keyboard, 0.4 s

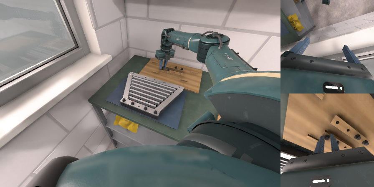R 156 428 652, 0 100 0, 94 0 33, 21. L -386 160 100, 0 100 0, -82 0 -57, 110. Base. Head -35 47. Camera 472, 0 73 68, 100 0 0

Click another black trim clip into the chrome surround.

R> f1 x21
